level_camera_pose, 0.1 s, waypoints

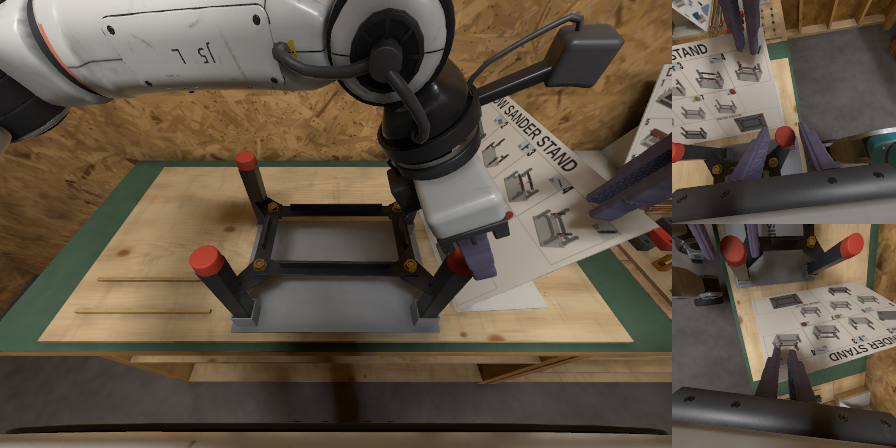R 339 219 217, 8 97 23, 27 -24 93, 13. L 170 251 171, 54 84 0, 0 0 -100, 50. Base. Head 0 50. Camera 504, 0 77 64, 100 0 0
R585555304508597523527476593013 L542563293554584500500500400050 B500500500 E500500

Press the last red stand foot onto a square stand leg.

R585555304508597522527476593013 L543562293554584501501500400050 E501500
